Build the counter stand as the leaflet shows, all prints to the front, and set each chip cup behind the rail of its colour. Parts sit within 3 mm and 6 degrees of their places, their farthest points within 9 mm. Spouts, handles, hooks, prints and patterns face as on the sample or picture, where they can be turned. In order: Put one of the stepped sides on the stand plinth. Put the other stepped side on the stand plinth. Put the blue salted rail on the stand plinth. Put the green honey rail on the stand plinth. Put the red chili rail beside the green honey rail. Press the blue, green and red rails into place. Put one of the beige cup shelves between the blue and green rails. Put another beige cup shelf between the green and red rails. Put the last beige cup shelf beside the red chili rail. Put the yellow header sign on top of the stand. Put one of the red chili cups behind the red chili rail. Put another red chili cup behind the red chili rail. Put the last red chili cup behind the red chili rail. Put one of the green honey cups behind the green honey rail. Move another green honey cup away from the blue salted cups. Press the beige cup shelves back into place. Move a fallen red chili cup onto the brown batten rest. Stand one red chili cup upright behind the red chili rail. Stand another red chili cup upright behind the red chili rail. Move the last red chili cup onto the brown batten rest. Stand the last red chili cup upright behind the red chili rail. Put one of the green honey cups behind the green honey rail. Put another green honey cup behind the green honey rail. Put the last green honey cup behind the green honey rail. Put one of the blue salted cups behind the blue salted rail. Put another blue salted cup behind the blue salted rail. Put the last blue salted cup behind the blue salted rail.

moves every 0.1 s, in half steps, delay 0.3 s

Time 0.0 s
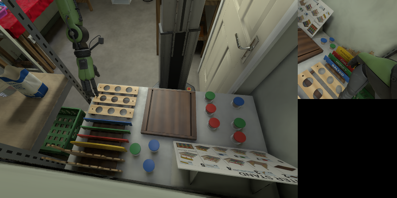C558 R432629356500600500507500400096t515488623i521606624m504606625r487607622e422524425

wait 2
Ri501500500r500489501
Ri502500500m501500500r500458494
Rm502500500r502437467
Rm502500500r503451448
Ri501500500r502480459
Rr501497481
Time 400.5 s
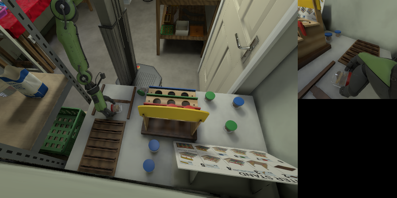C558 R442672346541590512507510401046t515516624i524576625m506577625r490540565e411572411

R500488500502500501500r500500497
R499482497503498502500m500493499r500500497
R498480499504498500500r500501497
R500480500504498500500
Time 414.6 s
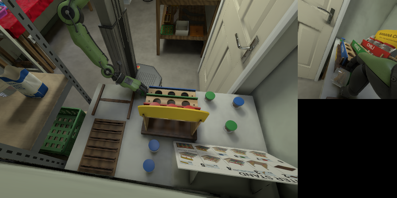C558 R480672373531595502585473455047t515516624i523577626m506578625r490540565e412579416

R498480499503496502500
R496478500505496503500r500500497
R497478501505496503500t501512498r500501497
R498480499505496503500
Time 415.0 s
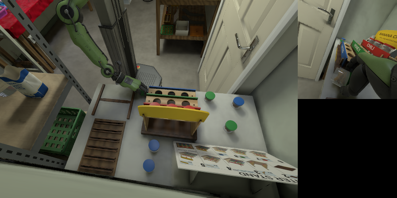C558 R480670373530595503586474456045t515516624i524576625m506576625r490540561e411577414

R498484499
R500492500502498501500r500501498
hold
hold
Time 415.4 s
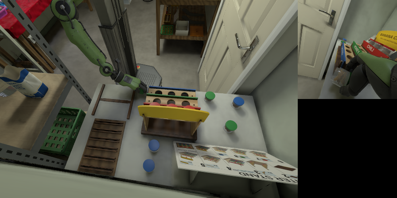C558 R480667373528596507588478457045t515516624i524576625m506576625r490541558e411571410

Rr500501499
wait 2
R497494501498496499500
R498488499497490498500
R497480498495482497500
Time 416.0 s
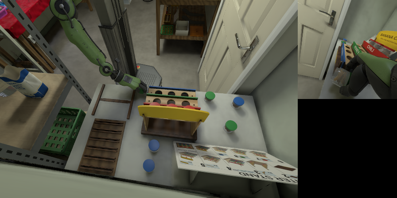C558 R480666373528596508588478458045t515516624i524576625m506576625r490543556e411571410

R496474495493476496500
R499468494492472495500
R500464496490468493500
R506462494487468491500
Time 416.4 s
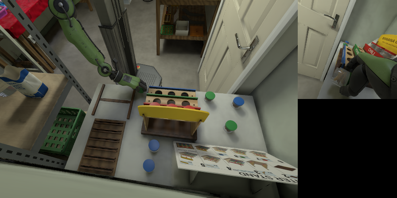C558 R479663373529595508592475469045t515516624i524576625m506576625r490543556e411568407

R512462493486468489500
R517462492486470489500
R521462490484472487500
R526462489481474485500
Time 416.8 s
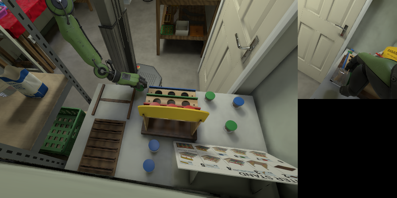C558 R480655371533594507594468493045t515516624i524576625m506576625r490543556e413563403

R529464488478474486500
R530464486476478485500
R533466486476480485500
R534470484475482484500
